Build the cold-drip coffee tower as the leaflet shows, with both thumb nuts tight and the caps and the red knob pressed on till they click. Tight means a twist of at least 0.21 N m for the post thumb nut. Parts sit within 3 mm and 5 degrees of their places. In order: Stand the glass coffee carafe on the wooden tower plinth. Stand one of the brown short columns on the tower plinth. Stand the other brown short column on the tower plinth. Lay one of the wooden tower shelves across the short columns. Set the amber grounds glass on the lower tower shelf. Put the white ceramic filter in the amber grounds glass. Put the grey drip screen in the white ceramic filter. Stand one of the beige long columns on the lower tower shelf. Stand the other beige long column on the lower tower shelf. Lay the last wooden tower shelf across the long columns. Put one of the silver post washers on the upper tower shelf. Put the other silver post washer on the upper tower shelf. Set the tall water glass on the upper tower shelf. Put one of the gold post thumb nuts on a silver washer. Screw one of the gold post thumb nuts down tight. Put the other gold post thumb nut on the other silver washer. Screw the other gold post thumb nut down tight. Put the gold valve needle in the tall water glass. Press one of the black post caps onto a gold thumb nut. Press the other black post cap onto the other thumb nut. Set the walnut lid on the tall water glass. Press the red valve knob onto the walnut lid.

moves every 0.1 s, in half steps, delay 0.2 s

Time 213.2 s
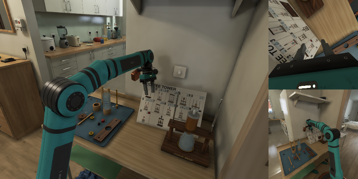C526 R523608460520594473430495429049

R388510568494470487500
R390512569494470487495
R387510570494470487500
R387510570494472487500
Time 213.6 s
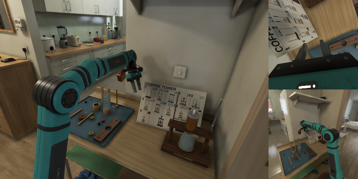C526 R504611473532591474443497418040

R387512570496472488500
R387512570497470486500
R387512570499470487500
R387512570499470487500
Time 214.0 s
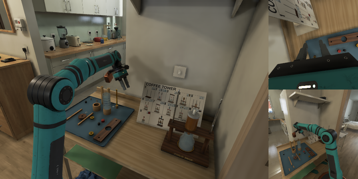C526 R485613485544587478458498409040

R387512570499470487500
R389514571499470487500
R387514570499470487500
R390516569499472487500
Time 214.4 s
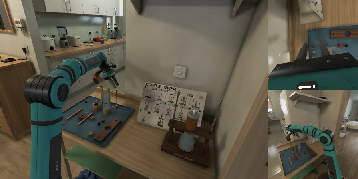C526 R465616498555582485476499403040

R399518562501474487500
R411516551502476490500
R434512537501482492500
R456508524502488494500
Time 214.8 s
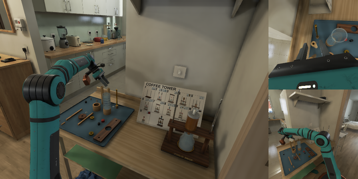C526 R446619510563577495492500400040

R478504513501494498500
hold
hold
hold
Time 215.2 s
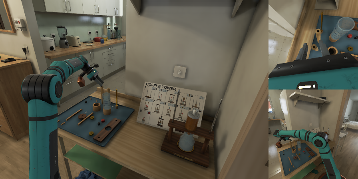C526 R439621515566575500499500400040

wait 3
R503496497
hold
hold
R501498498
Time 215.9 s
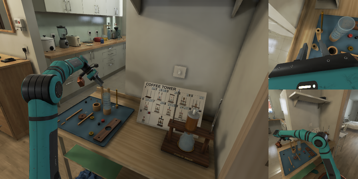C526 R439621515565576500499500400040

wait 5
R501506498
R501516498
R501532498
R500542500
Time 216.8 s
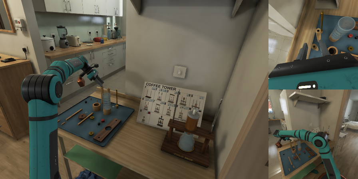C526 R439622515565576500499500400040

R500540500
R501530498
hold
hold
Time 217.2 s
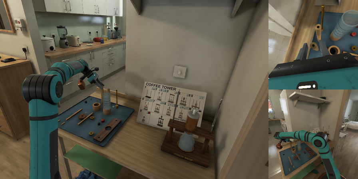C526 R439629515565576500499500400040

hold
R500498500500500500472
hold
hold
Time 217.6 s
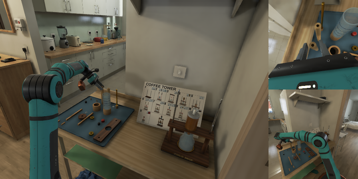C526 R439630515565576500499500400027

hold
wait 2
R501482498
R501462496
R502434494
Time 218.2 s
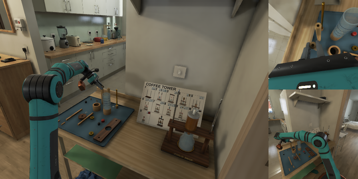C526 R439629515566576499499500400020

R503414486
R511396472501500503500
R519388456500500504500
R533384442502500507500
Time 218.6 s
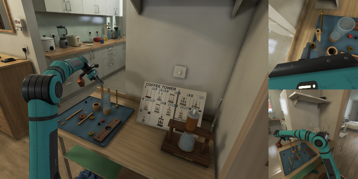C526 R439617514565576500500500400020

R542388435502500507500
R554394433502500507500
R565400431
R578410432501500503500
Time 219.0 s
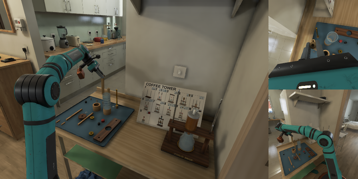C526 R446597503562579501500501400020

R584414432
R593422433
R597428433
R601436432
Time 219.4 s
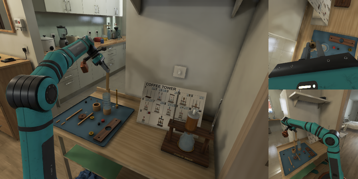C526 R460582491560580501500502400020

R604440431501500498500
R605444429
R604448427
R604452425
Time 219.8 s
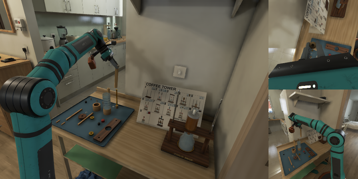C526 R478572480560580502500502400020

R603454422499500497500
R605454423
R604456420
R604456420
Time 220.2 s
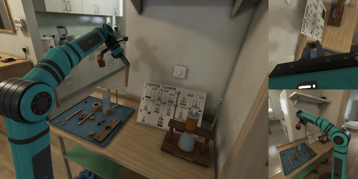C526 R497564466561579502501501400020

R604458420501502496500
R603458422500502496500
R604458420
R603456422
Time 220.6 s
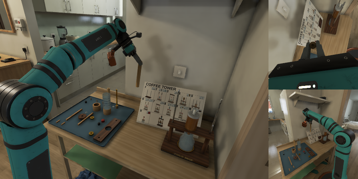C526 R516557453562579501500502400020

R605456423
R605456423
R606458421500502496500
R606458421
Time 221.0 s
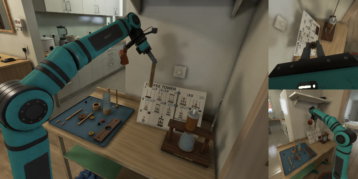C526 R534550439562579501500501400020

R603458422
R605458423
R605460423500500496500
R606460421
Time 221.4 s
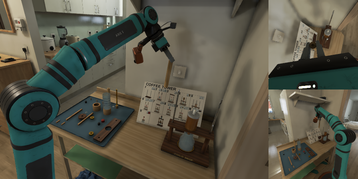C526 R553543426563578501500501400020

R604460420500502496500
R606460421499502497500
R606462421499502497500
R606464421
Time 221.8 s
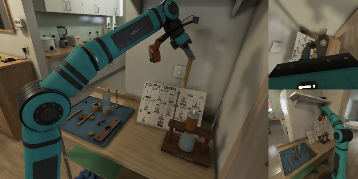C526 R572536412564577501500501400020

R604466420500502496500
R601470423
R594480429
R576496442
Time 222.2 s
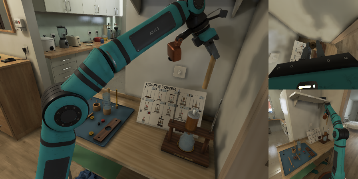C526 R591531398565576500499501400020

R556512455499500497500
R530522473
R510524487
R500518496
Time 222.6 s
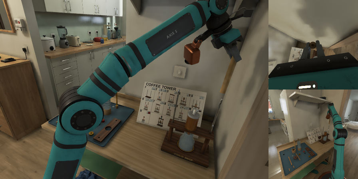C526 R602532390565576500499500400020

hold
hold
hold
R497498497
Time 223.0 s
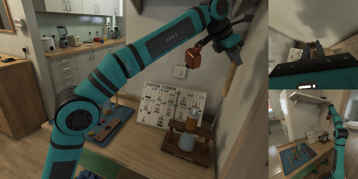C526 R603535390566575500499500400020

hold
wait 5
R494496498
hold
hold
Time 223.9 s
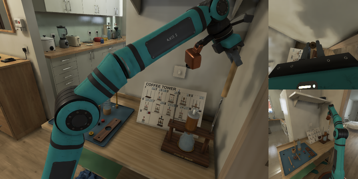C526 R603535390566576500499500400020

R497496497
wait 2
R497498497
R496504499
R496508499500502500500
R498510499
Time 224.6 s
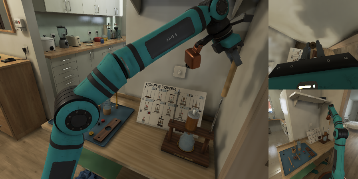C526 R602535390566576500499500400020

R499510497
R499512497
R497510497
R497510497
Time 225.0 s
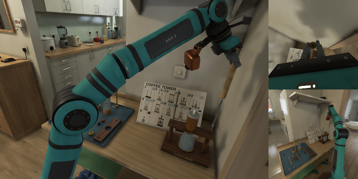C526 R602537390565576499498500400020

R497508497
R497504497
hold
hold
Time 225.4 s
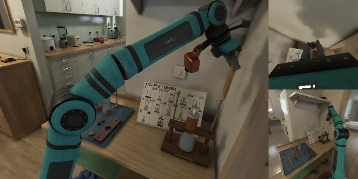C526 R602540390565576499498500400020

R496516499
R496538499
R496570499
R497592497
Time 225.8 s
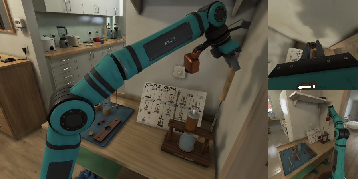C526 R602541390566576499498500400020

R497614497
R499628497
R496630499
R496628499
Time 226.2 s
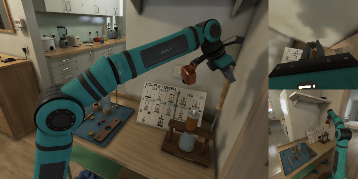C526 R602559390566575499498500400020

R496618499
R496602499
R497574497
R497550497
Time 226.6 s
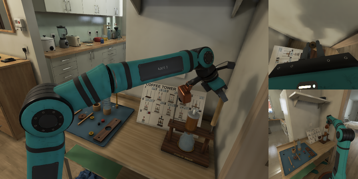C526 R602581390566575499498500400020

R497524497
hold
hold
hold
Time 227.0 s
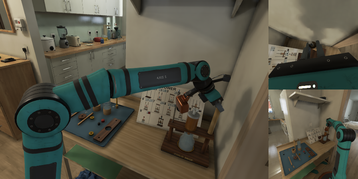C526 R602590390566575499498500400020

R496496499500500500515
hold
hold
hold
hold
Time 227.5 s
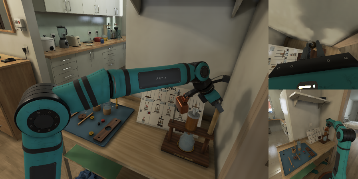C526 R602590390566575499498500400020

hold
hold
R499498497
hold
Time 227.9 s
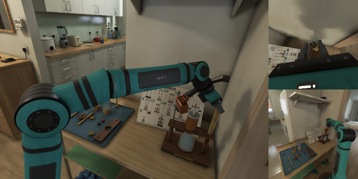C526 R602590390566575499498500400035

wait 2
R482492497502496501500
R462488498502494501500
R434476504504490501500
R412470515504486501500
R403460540504484501500
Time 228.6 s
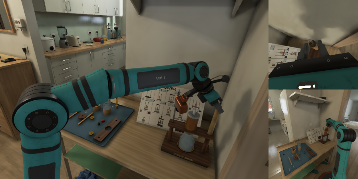C526 R599589390565576501501501400035

R401456560504486501500
R415454587503490503500
R428460603503492503500
R436466615
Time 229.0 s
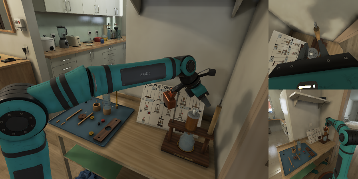C526 R582583398564576508509503400035

R435476617
R431484617
R426496613499500502500
R418506606
